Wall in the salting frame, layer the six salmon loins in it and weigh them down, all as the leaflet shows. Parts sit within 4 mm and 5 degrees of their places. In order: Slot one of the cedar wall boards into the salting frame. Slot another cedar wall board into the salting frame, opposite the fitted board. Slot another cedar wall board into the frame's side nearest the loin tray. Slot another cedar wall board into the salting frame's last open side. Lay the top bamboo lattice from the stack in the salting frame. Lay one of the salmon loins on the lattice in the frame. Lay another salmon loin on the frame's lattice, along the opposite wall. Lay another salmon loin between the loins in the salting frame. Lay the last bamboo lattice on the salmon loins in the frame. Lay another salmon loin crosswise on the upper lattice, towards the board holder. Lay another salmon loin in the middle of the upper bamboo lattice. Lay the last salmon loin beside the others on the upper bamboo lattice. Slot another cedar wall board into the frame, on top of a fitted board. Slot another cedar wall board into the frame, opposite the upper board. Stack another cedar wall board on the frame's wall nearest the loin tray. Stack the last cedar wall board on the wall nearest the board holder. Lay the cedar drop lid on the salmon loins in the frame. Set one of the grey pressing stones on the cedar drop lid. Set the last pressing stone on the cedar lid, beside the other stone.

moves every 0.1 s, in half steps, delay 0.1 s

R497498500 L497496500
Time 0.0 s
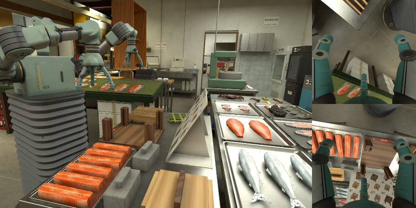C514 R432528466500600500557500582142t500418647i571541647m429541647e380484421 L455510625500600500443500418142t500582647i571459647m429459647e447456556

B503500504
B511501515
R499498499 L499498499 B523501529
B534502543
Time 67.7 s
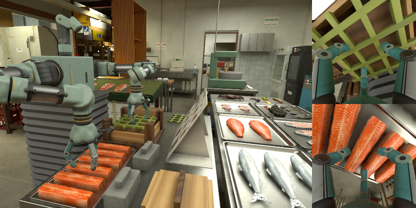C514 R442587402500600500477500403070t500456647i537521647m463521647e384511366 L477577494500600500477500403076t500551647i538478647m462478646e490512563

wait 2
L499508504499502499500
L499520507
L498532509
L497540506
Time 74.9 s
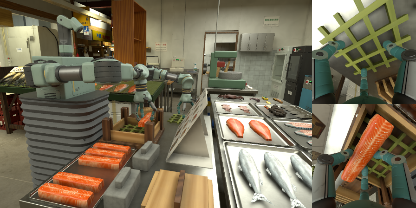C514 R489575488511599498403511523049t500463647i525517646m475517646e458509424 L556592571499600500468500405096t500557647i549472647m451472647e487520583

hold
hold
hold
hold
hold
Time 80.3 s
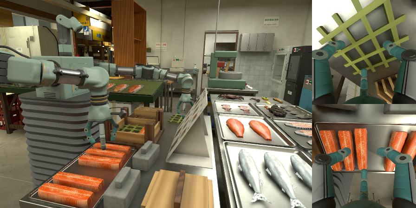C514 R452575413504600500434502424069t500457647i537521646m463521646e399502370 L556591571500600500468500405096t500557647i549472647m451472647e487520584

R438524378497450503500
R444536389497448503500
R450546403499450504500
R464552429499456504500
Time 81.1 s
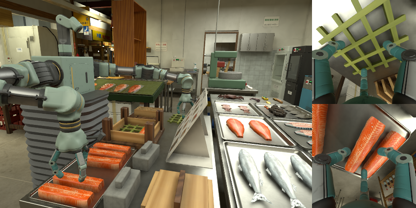C514 R438587386500600500476500403071t500457647i537522646m463522646e372512365 L555591570500600500468500405096t500557647i549472647m451472647e487520584

hold
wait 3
R499496504
hold
hold
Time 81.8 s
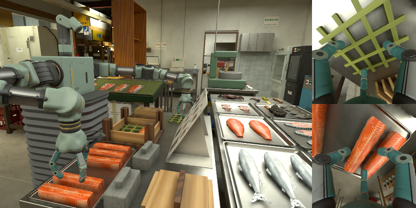C514 R438588386500600500476500403071t500457647i537522646m463522646e372512365 L556591571500600500468500405096t500557647i549472647m451472647e487520584

hold
R499498501
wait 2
R499504504490500502500
R497512506480500504500
R497526506480500504500
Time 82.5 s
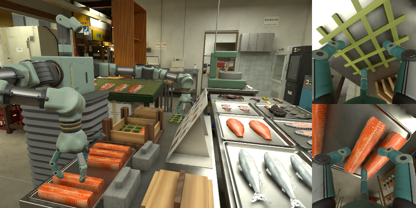C514 R438588386500600498476498403071t500457647i537522646m463522646e373512365 L555591571500600500468500405096t500557647i549472647m451472647e487520584

R499536504
R497540503496500502500
R499538501
R499526501
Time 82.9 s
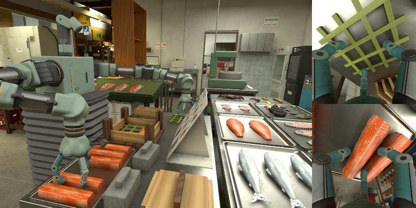C514 R438594386498600491476490403071t500457647i537522646m463522646e378512366 L556592571500600500468500405096t500557647i549472647m451472647e487520584

R499512501
hold
Rt500504500i497498500m503498500
Rt500512500i490494500m510494500
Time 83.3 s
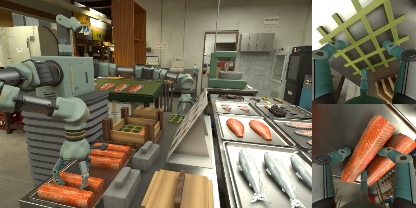C514 R438597387498600491476491403070t500457647i537522646m463522646e379513366 L555591571500600500468500405096t500557647i549472647m451472647e487520584

Rt500512500
Rt500507500i491494500m509494500
Rt500502499i499498499m501498499
R497500500t500506498i496495498m504495498
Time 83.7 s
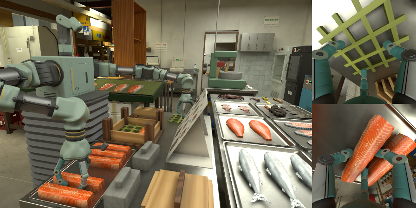C514 R438597387498600491476491403056t500463647i530519647m470519647e379513366 L555591571500600500468500405096t500557647i549472647m451472647e487520584

hold
Rt500510498i494494498m506494498
Rm505494498
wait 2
R497476500i497494499m503494499
R496452502497502500500
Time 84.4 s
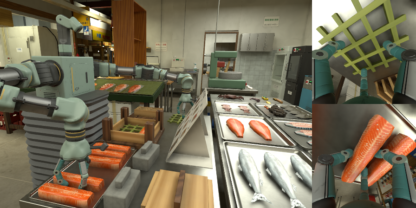C514 R438597387498600491476491403053t500464647i528518646m472518646e379513366 L556591571500600500468500405096t500557647i549472647m451472647e487520584

R499420507499510499500
R501402517500520500500
R505398539501534499500
R506404565503542500500
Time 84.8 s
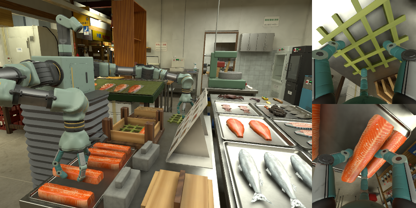C514 R438587387498600490472490405053t500463647i528517646m471518646e377511365 L556591570500600500468500405096t500557647i549472647m451472647e487520584

R510418593501546499500i498493499m502493499
R511430613503548500500
R513444628503548500500
R515452635503548500500
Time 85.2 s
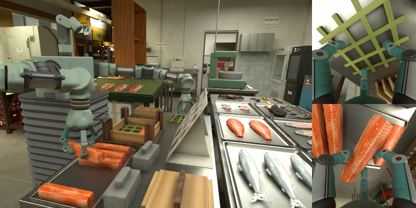C514 R440573400497600492449492414053t500463647i529517646m471517646e383506366 L555591571500600500468500405096t500557647i549472647m451472647e487520584

R518460638503548500500e622468536
R519462639503548500500e628468547
R522464639503550500500
R525466639503550500500
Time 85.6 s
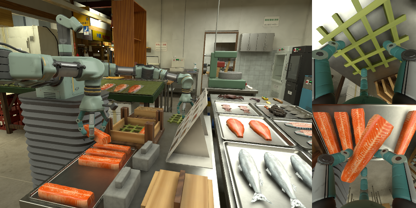C514 R443566422495600494428492431053t500463647i529517646m471517646e402500371 L556591571500600500468500405096t500557647i549472647m451472647e487520584

R526468638501550501500
R526470638501548501500
R527470639501548501500
R529472640503548500500
